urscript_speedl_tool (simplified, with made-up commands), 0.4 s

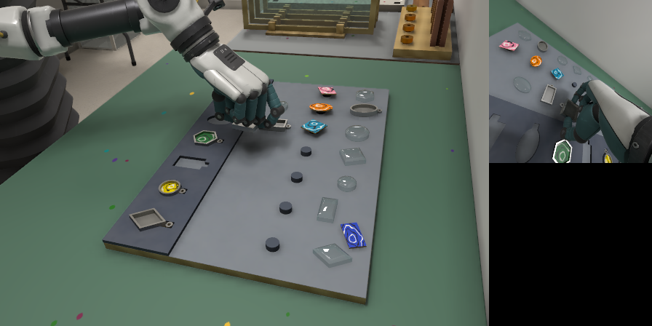R -21 342 567, 0 100 0, 89 0 -45, 20, tips 17 23 107, 17 70 108, 6 45 65, -10 42 57, -22 41 52. Base. Camera 380, -5 59 81, 100 8 0

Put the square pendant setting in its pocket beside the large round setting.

speedl(in_tool([0.051, -0.045, -0.001, 0.00, 0.02, 0.72]), a=5)
rq_move(243)
set_thumb([0.000, 0.000, 0.000])
set_index([0.000, 0.000, 0.000])
set_middle([0.000, 0.000, 0.000])
set_ring([0.000, 0.000, 0.000])
set_little([0.000, 0.000, 0.000])
set_base([0.000, 0.000, 0.000])
